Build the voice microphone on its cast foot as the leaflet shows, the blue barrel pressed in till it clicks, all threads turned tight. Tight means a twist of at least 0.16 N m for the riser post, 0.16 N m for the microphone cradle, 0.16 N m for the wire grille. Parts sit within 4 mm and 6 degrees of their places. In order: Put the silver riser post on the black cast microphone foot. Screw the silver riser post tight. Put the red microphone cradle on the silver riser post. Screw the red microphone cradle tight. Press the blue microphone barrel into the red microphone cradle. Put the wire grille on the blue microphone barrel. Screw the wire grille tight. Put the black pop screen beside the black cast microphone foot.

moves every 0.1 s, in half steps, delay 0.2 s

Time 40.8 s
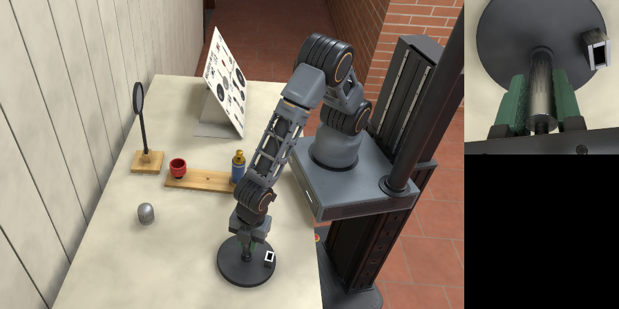C542 R516715399500600500589500454024e553600439

hold
hold
R500500500498500499511
hold
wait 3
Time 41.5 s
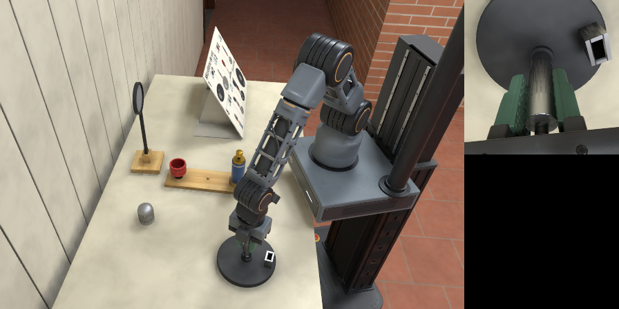C542 R516715399500600500586500450024e553600439

hold
R500500500500492500500
R500500500499454502500
R500500500499414502500
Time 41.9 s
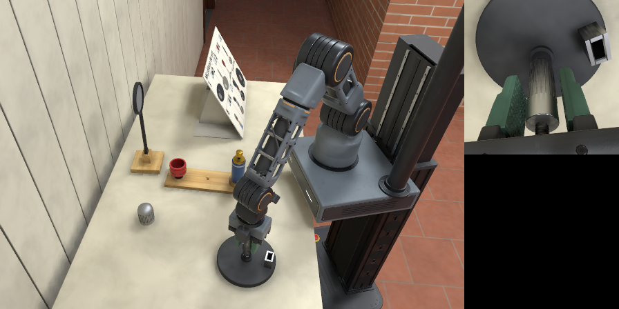C542 R516715399501600500586499450035e553600439

R500498500500396500500
R500500500500392500500
R499500502500392500500
R500500503500392500500
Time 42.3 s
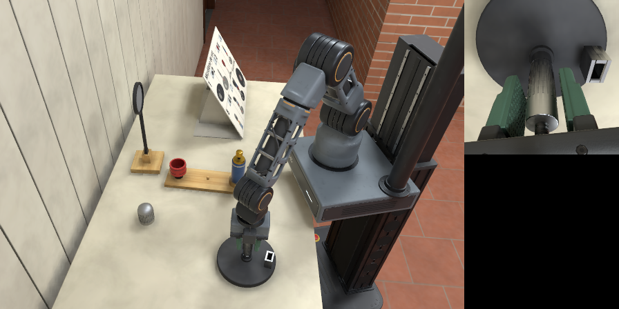C542 R516715399500600500600500501035e553600439

R500500500499392502500
R500500500499392502500
R500500500500392500500
R500500500502392501500
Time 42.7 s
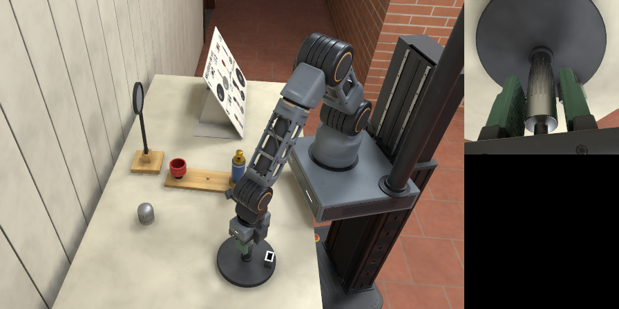C542 R516715399500600500568500574035e553600439

R500500500500392500500
R500500500500392500500
R500500500499392502500
R500500500499392502500
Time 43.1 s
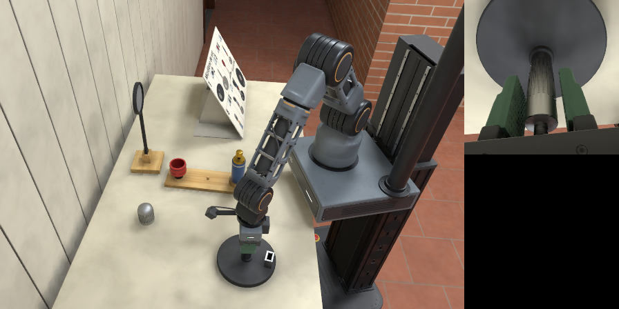C542 R516715399500600500492500600035e553600439

R500498500500392500500
R500500500502392501500
R500500500502392501500
R500500500500392500500
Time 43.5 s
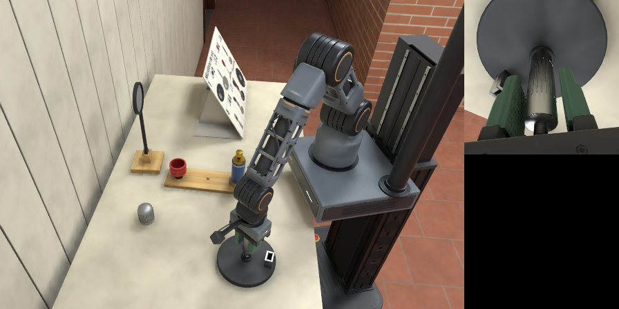C542 R516715399500600500422500563035e553600439

R500500500500392500500
R500500500499392502500
R500500500499392502500
R499500502500394500500
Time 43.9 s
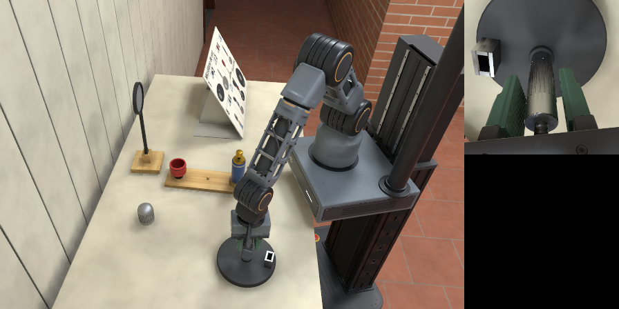C542 R516715399500600500401500486035e553600439

R499500502500392500500
R500500500500392500500
R500500500499392502500
R500500500499392502500
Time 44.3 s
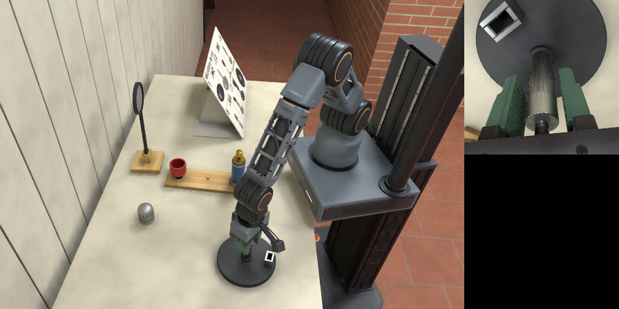C542 R516715399500600500443500418035e553600439

R500500500502392501500
R500500500502400501500
R500500500500438500500
R500498500498478499500
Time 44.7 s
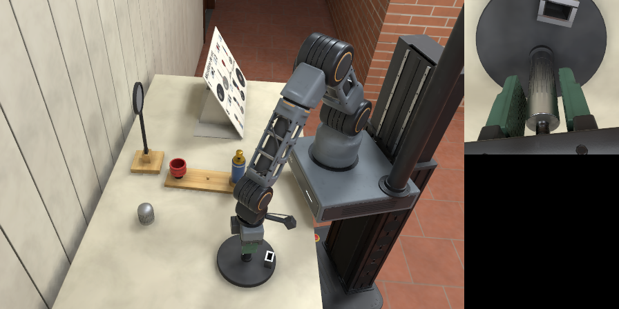C542 R516715399500600500521500402035e553600439

hold
R500500500500500500465
hold
hold
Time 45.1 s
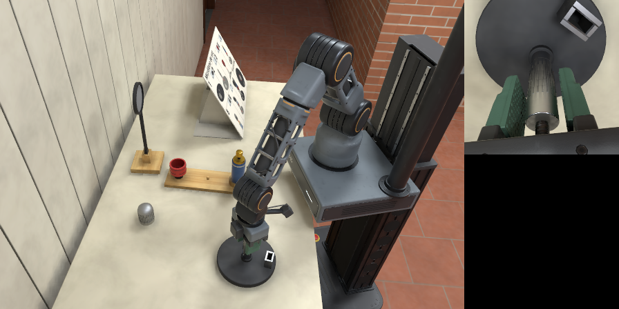C542 R516714399501600500547499412035e553600439

hold
hold
hold
R502500501500508500500
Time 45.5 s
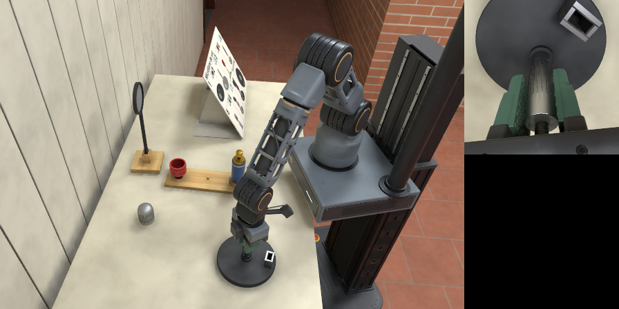C542 R516715399500600500547500412025e553600439

R502500501500544500500
R500500500500582500500
R500500500500600500500
R500500500498602499500
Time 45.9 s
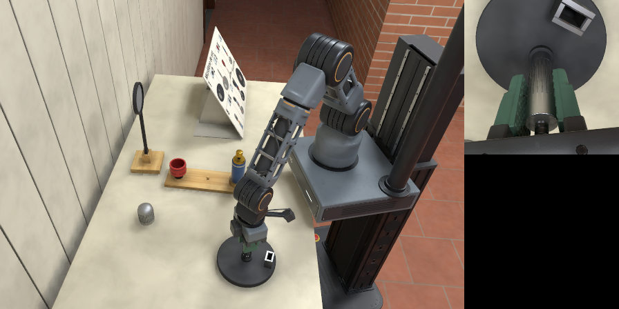C542 R516715399500600500526500403025e553600439

R500500500500602500500
R500500500500602500500
R500500500498604499500
R500500500498604499500
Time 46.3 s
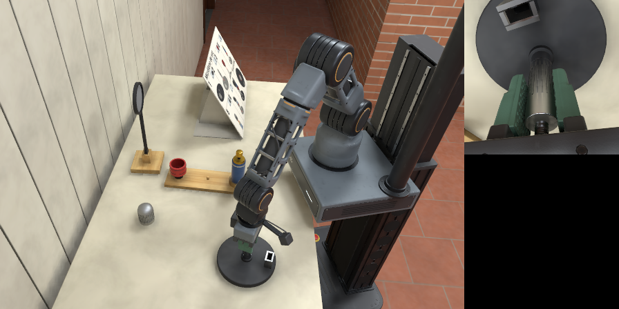C542 R516715399500600500451500413025e553600439

R500500500498602499500
R500500500498602499500
R500500500498604499500
R500500500498604499500
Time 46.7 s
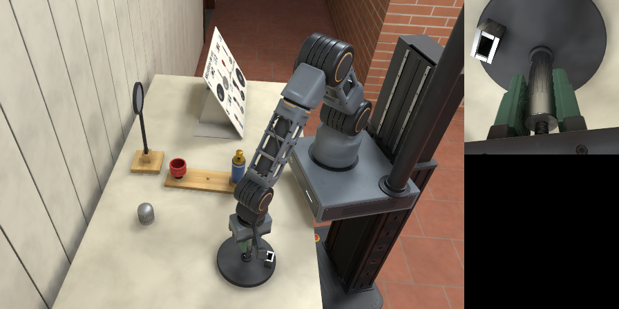C542 R516715399500600500404500472025e553600439

R500500500498602499500
R500500500498602499500
R500500500498604499500
R500500500498604499500
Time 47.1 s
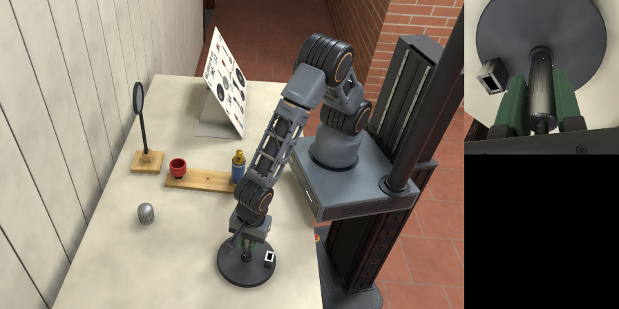C542 R516715399500600501412500547025e553600439

R500500500498602499500
R500500500498602499500
R500500500498604499500
R500500500498598499500
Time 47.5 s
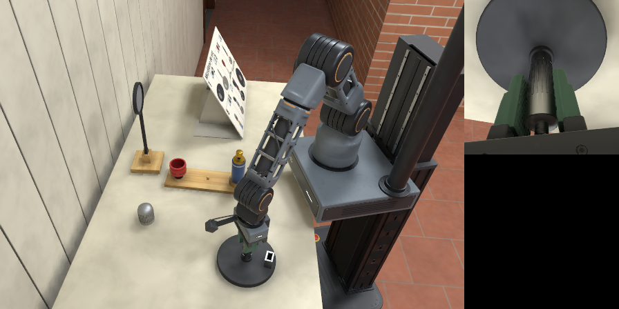C542 R516715399500600501471499596025e553600439

R500500500498562499500
hold
hold
hold
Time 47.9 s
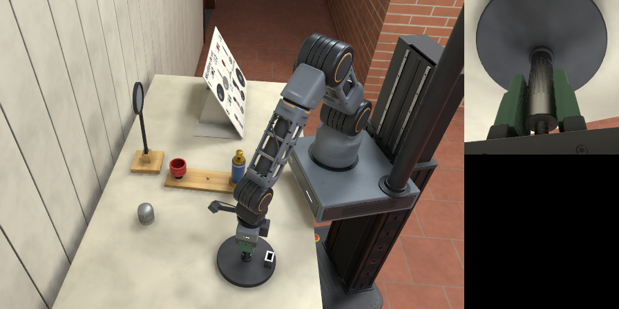C542 R516715399500600500525500597024e553600439

R500500500500524500500
R500500500500542500500
R500500500500532500500
R500500500500514500500
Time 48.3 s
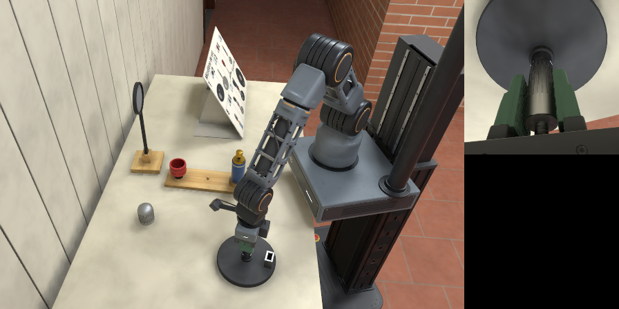C542 R516715399500600501535499594025e553600439

hold
hold
R499500502500502500518
hold
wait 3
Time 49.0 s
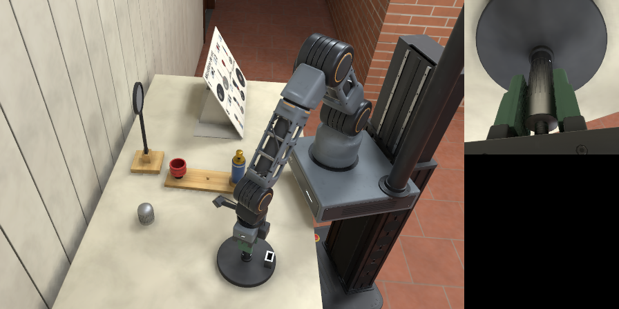C542 R516715399500600500544499590025e553600439

hold
hold
hold
hold
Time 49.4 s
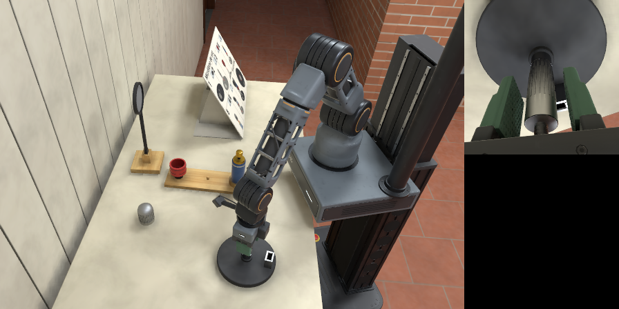C542 R516715399500600500545499589043e553600439

hold
R500488500
R500474500
R502458501
R500444500
R498436503500496500500
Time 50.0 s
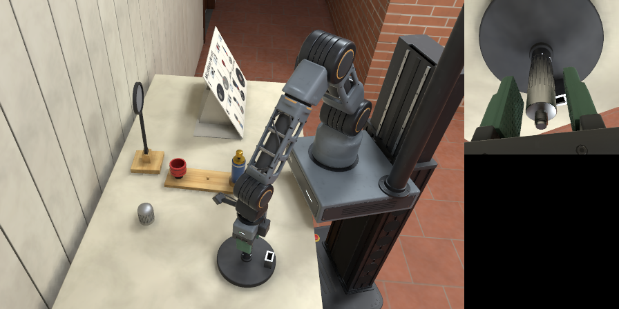C542 R516711399500600500545499589043e554599440

R493438510500490500537
R482454531500482500500
R468472553500472500500
R453492572500468500500
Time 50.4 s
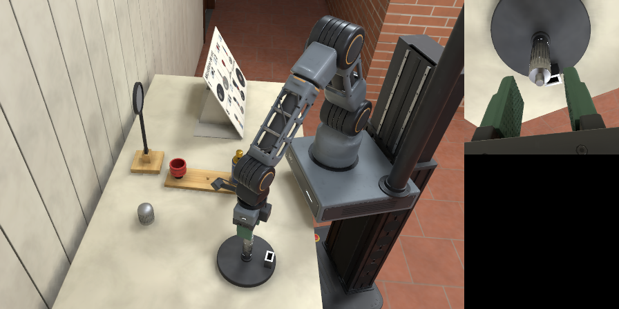C542 R515698401500600500540500592043e559593446

R446506582500468500500
R444512588500468500500
R444514591502466501500
R444514588502466501500
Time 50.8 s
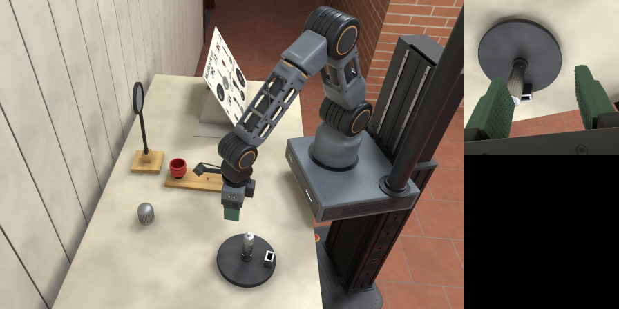C542 R505697417500600500517500598067e558591453

R444514588502466501500
R443514590502468501500
R443514590502468501500
R443516590502466501500
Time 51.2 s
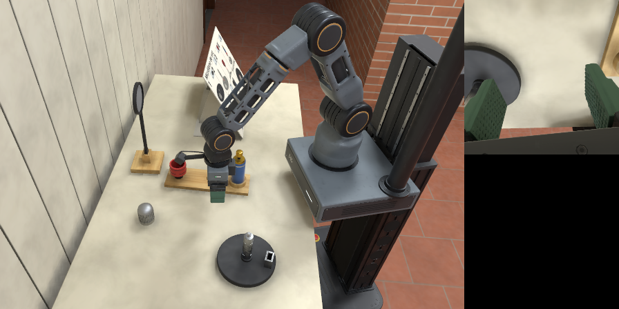C542 R493700437500600500492500600080e552592460

R443514590502466501500
R444514588502466501500
R444514588502466501500
R444516588502468501500
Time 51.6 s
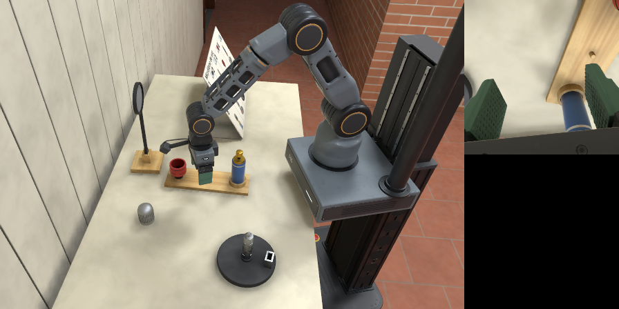C542 R481702457500600500467500594080e544595467

R445518586502468501500
R451526576500468500500
R461536558500472500500
R476536535502480501500
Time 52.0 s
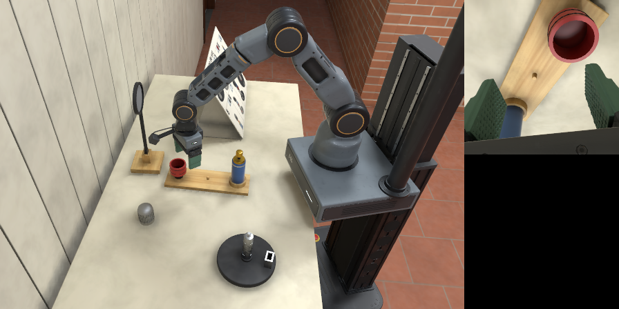C542 R470706476500600500444500583080e536601474

R488528516500488503500
R496516505
hold
hold
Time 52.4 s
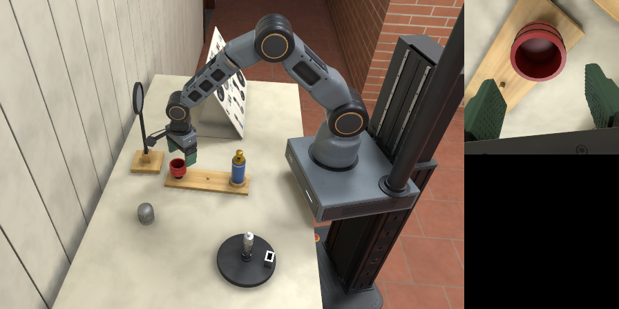C542 R466713483500600500434500575080e529607479

hold
hold
R495508494
R490516490
R485528486501498498500
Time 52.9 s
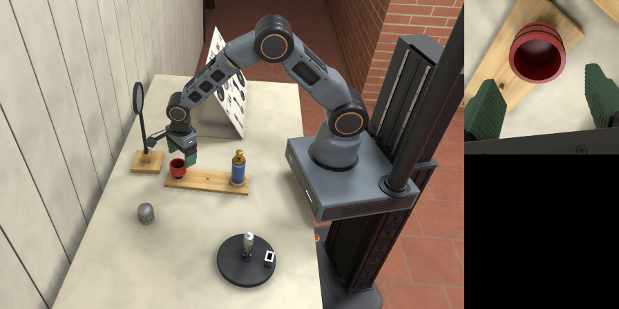C542 R466713483500600500434500575080e529607479

R484540485
R488546489
R495544496
R498532499
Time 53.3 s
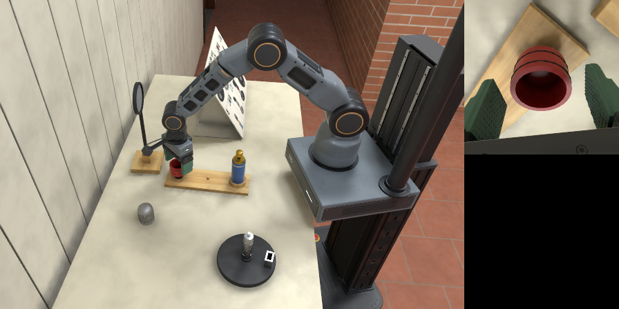C542 R462720480501600500433500574080e525612477

R500522500
R500512500
R500504500
hold
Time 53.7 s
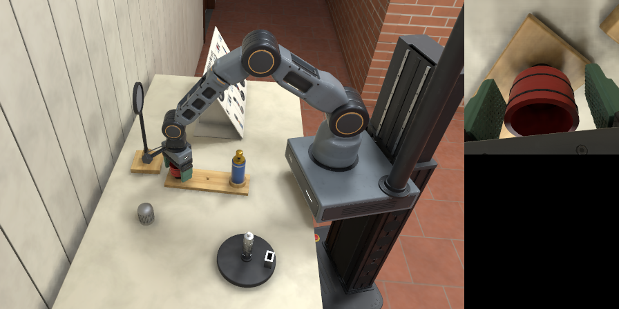C542 R462727479501600500433500574080e522617477

R500498500500500500460
R500500500500500500460
R500500500500500500460
hold
R500500500500500500460
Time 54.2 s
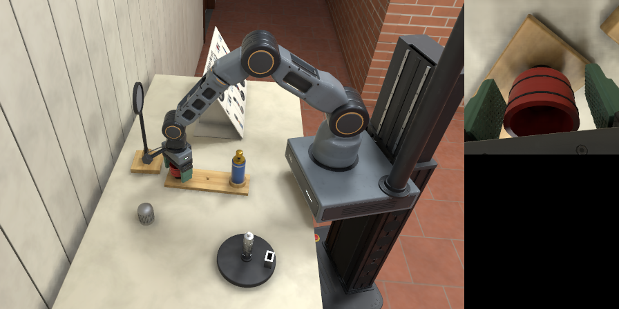C542 R462727479500600500433500574076e521617477

R500500500500500500460
R500500500500500500460
R500500500500500500490
R500500500500500500490
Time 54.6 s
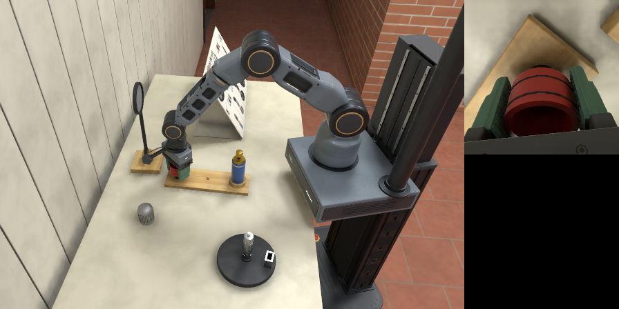C542 R462727479501600500433500575054e521617477

R500500500500500500490
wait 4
R500488500
R501474498
R506454492500492500500
R514438481500484500500
R527438460500478500500
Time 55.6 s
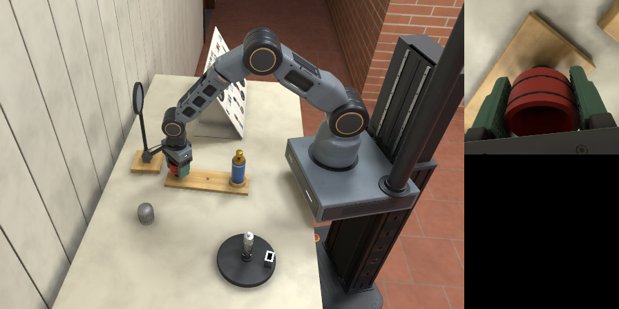C542 R462723479500600500433500574054e522615477

R543450440500472500500
R551462426500470500500
R556468419500470500500
R558472419500470500500
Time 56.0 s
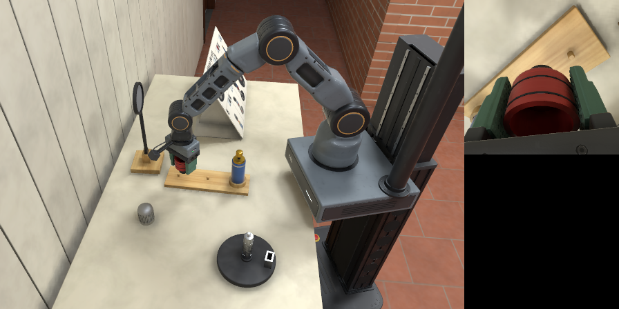C542 R469711469500600501420499560054e531605473

R558474419498470499500
R558474416500470497500
R558474416500472497500
R558474416500472500500
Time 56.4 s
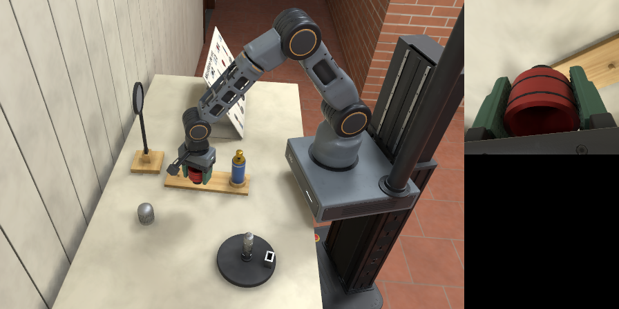C542 R481705451500600500409499541054e541598465

R557474418500470500500
R557474418498470499500
R558474416498470499500
R558474416498470499500
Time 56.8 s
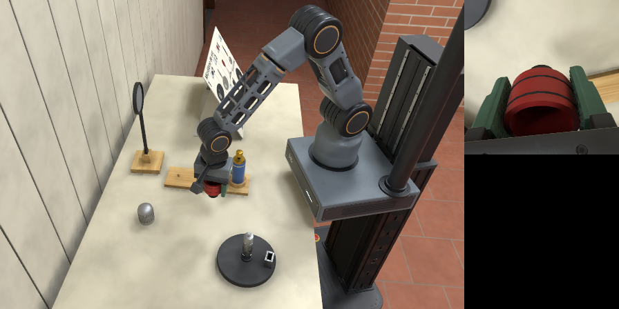C542 R494699432499600501402499520054e550593459

R558474416498470499500
R557474418498470499500
R556478419500470500500
R547494430500472500500
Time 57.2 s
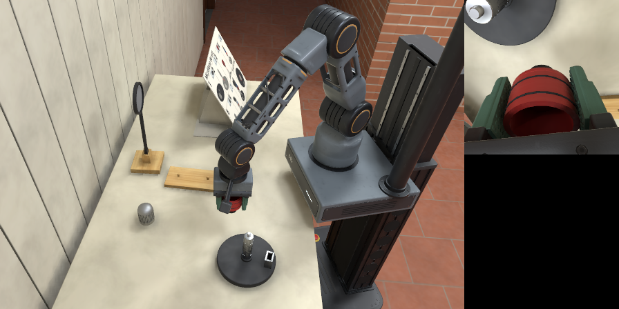C542 R506694414500600500400500497054e558590454

R536512445498474499500
R522522467498482499500
R509522484500490500500
R502514497
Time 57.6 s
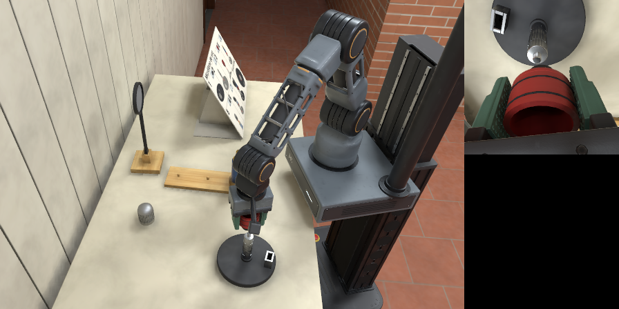C542 R515693400500600500403500477054e562591449

hold
hold
hold
R500504500
R501510498
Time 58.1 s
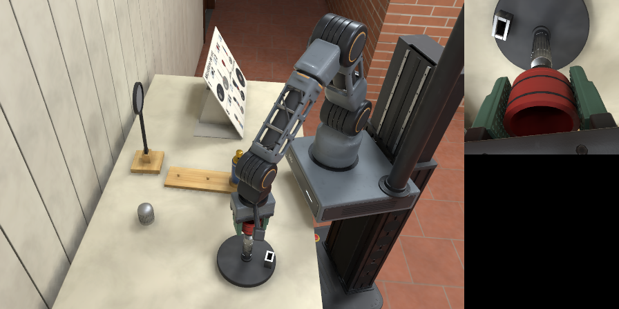C542 R516696399500600501403500474054e561592447

R501512498
R500514500
R499512502
R500512500
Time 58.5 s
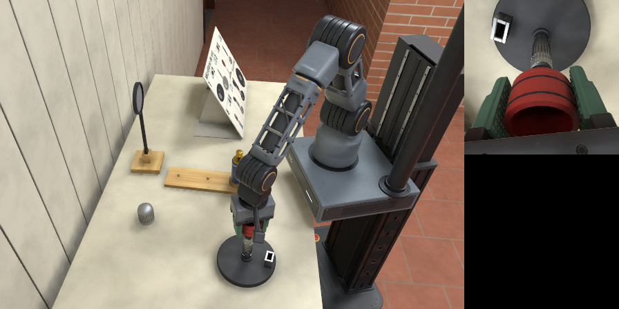C542 R516698399500600501403500474054e560593446

hold
hold
R500506500500544500500
R500506500499588502500
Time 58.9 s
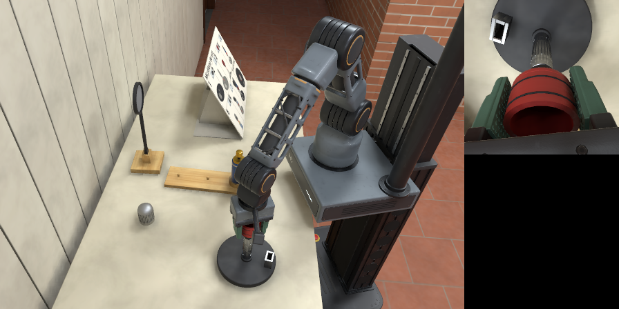C542 R516699399500600501403500475054e559593445

R500506500500602500500
R498506499500604500500
R500506500499604502500
R500506500500606500500
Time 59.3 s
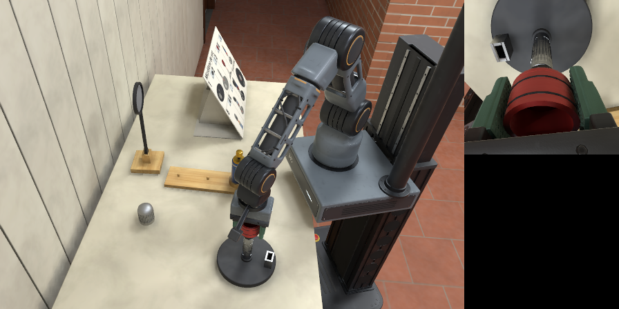C542 R516699399500600501406500534054e559593445

R498506499500606500500
R500506500500604500500
R500506500500604500500
R500506500500604500500
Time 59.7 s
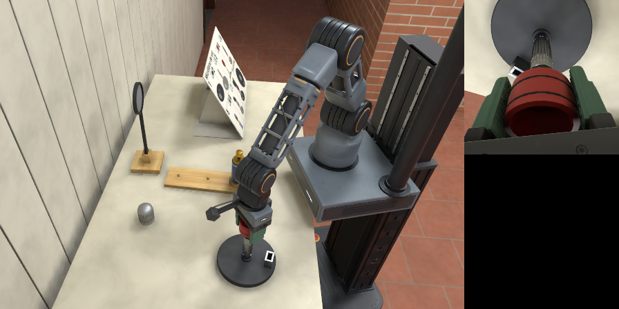C542 R516699399500600501458499591054e559593445

R500504500500606500500
R500504500500606500500
R500502500500604500500
R500502500500604500500
